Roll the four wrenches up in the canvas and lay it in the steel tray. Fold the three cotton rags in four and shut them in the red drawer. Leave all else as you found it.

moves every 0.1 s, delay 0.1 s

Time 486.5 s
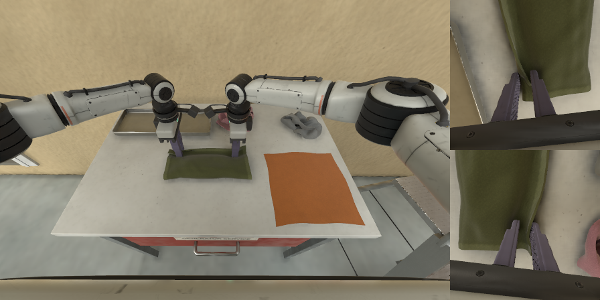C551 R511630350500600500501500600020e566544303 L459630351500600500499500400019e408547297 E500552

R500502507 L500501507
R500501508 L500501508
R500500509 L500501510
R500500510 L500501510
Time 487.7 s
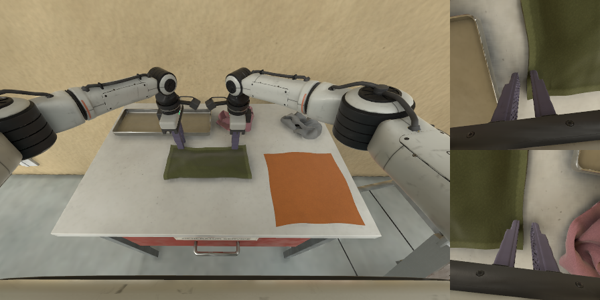C551 R511630359500600500501500600020e558546303 L458630360500600499499499400019e416548300 E500552

R500500501
hold
hold
R500493500500500500503 L500494500500500500503
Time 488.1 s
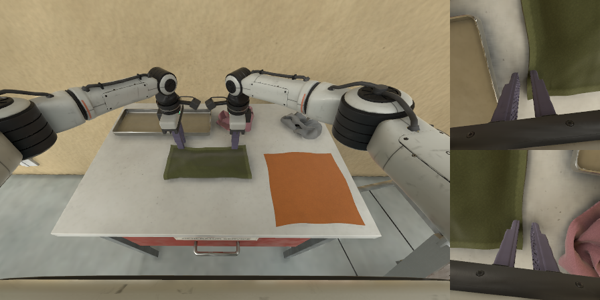C551 R511630359500600500501500600020e558546303 L458630360500600500499500400019e416548300 E500552

R500485499500500500507 L500487500500500500508
R500477499 L500481500
R500473499500500500511 L500478499500500500508
R502473499499501500500e506482501 L500478498
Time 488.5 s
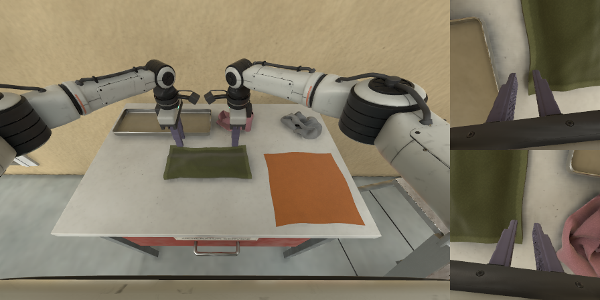C551 R511621359500600501501499600031e560541304 L459623360500600500499500400036e414545300 E500552

R504474498499503500500 L501480496501500500514e493488499
R510475497500504500500 L505482493502500500500e490487497
R518477495500505500505 L508483489503500500513
R527479494500506500500 L511485485503500500500
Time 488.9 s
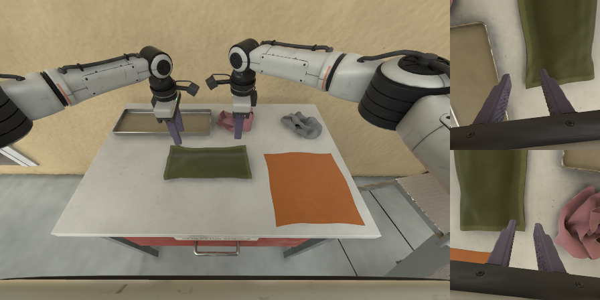C551 R515610358500600501506499600036e567534304 L460615357500600503499503400063e410540299 E500552

R531481494499506500503 L513487482502500500513
R534484493499506500500 L515490481502500500500
R534487493500506500500 L515492480503500500510
R533489492500507500500e531492491 L516496480
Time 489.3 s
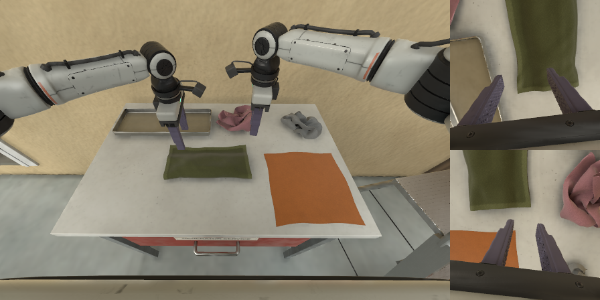C551 R530603355500600501515499599039e582530301 L467610349500600508499508400086e407537298 E500552

R531492491499507500500e528493490 L516499481501500500508
R530495491499507500500e528494488 L517502480
R530496490500507500500 L518504479500500500507
R529496489500507500500 L518506480
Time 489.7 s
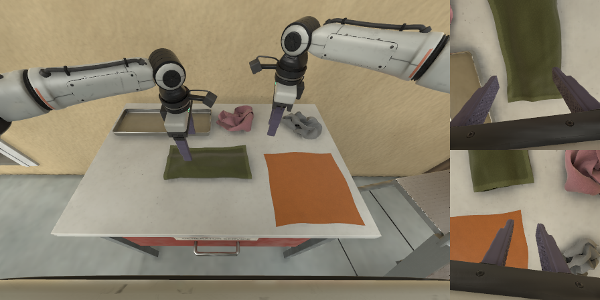C551 R543601350500600501526499596039e595527296 L474610340500600509499509400101e408538298 E500552

R526497489499507500500 L518507481501500500504
R521499491499506500500 L515507485
R516500494 L511505489
R508500497500502499500 L505503494
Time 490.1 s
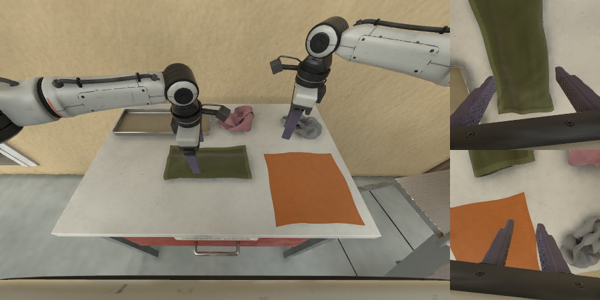C551 R552600347499600500534500594039e602527292 L480613334500599511499511401105e410539299 E500552

R502500499 L501501498
hold
hold
L502503501
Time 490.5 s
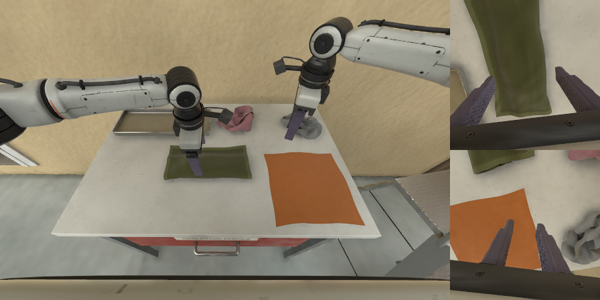C551 R553600346500600500535499594039e604527291 L481613333500599510499510401105e411540299 E500552

L504507501499500500504
L506510500
L508512500498500500506
L507515501
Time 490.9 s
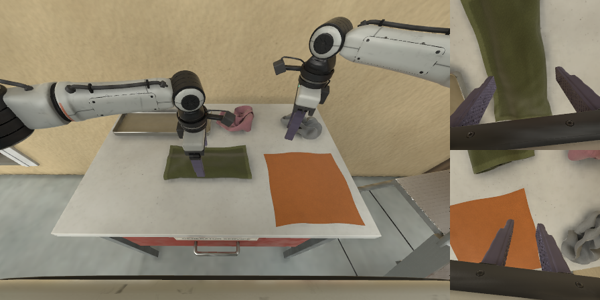C551 R553600346500600500535500594039e604527291 L483617333500600508499508400111e414542300 E500552

L505516501499500500500
L504517500499500500500
L503516500
L502516500e502505500
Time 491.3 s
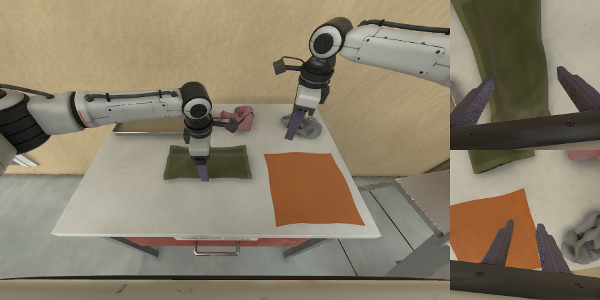C551 R553600346500600500535500594039e604527291 L485625333500600507500507400111e416546301 E500552

L501515500
L500512500
R500499500 L500509500
hold
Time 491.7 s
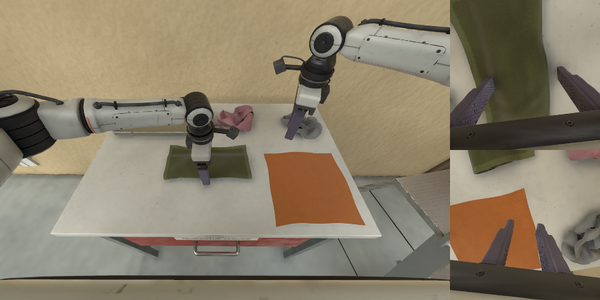C551 R553600346500600500535500594039e604527291 L485629333500600507499507400111e417547301 E500552

hold
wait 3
L500500500500500500496
hold
L500501499500500500488
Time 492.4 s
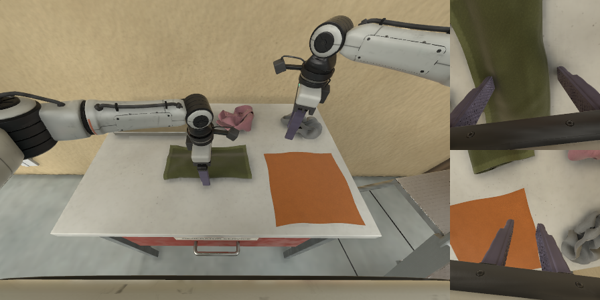C551 R553599346500600500535500594039e604527291 L485630333500600507499507400109e417548300 E500552

hold
hold
hold
L500500500500500500490
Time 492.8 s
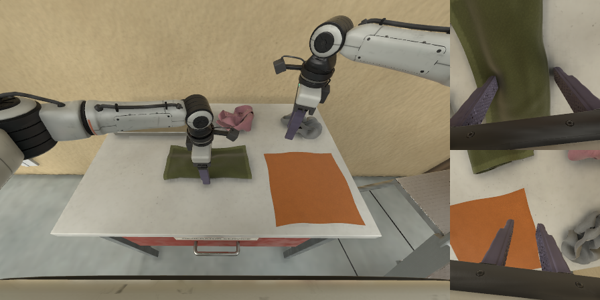C551 R553599346500600500535500594039e604527291 L485630333500600507499507400099e417548300 E500552

L500500499
hold
hold
L500500500500500500489
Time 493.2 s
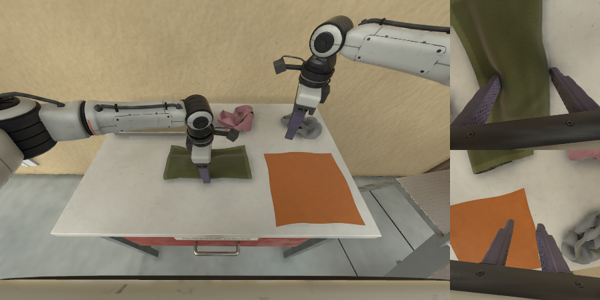C551 R553599346500600500535500594039e604527291 L485630332500600507499507400089e417548300 E500552

hold
L500500499500500500490
hold
L500500499
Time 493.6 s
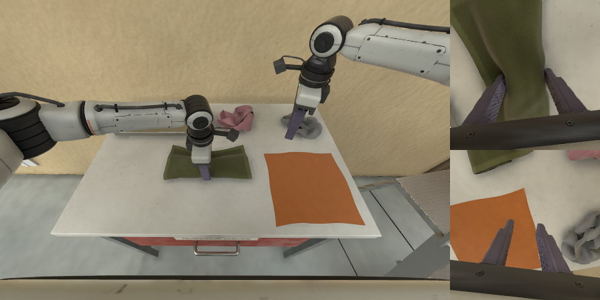C551 R553599346500600500535500594039e604527291 L485630332500600507499507400068e417548300 E500552

hold
hold
L500500500500500500490
hold
L500500499
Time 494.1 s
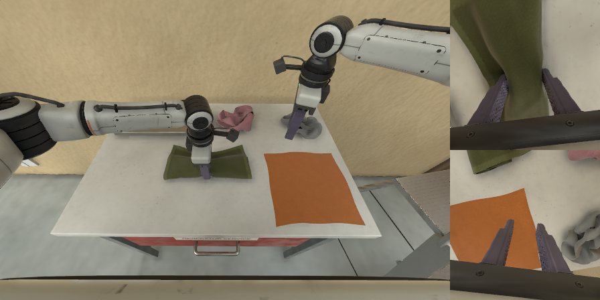C551 R553599346500600500535500594039e604527291 L485630332500600507499507400058e417548300 E500552

hold
hold
L500500500499500500490
hold
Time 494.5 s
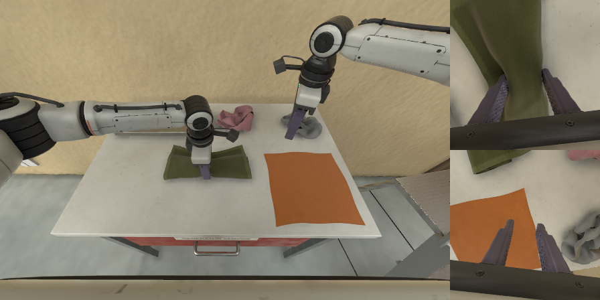C551 R553599346500600500535500594039e604527291 L485630332500600507500507400050e417548300 E500552

L500500499
hold
L500501500500500500494
hold
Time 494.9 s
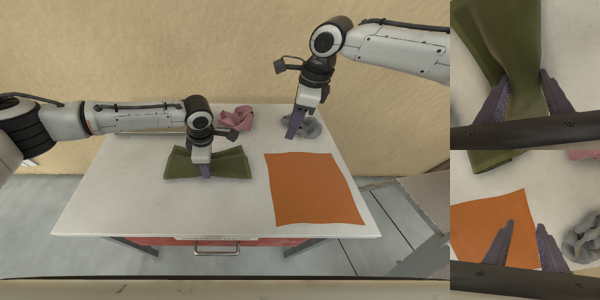C551 R553599346500600500535500594039e604527291 L485630332500600506500506400047e417548300 E500552

L500500500
hold
hold
hold
L500500500500500500490
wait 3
L500500500500500500490
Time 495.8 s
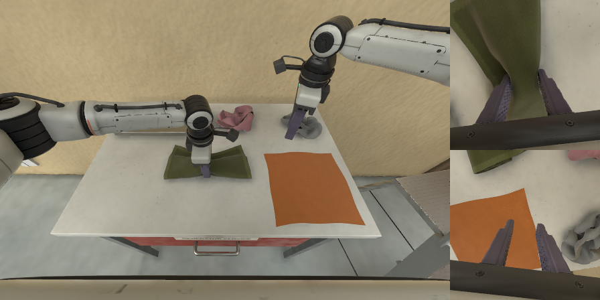C551 R553599346500600500535500594039e604527291 L485630332500600506500506400043e417548300 E500552

L500501500500500500490
L500501499500500500490
L500500500500500500490
L500500500
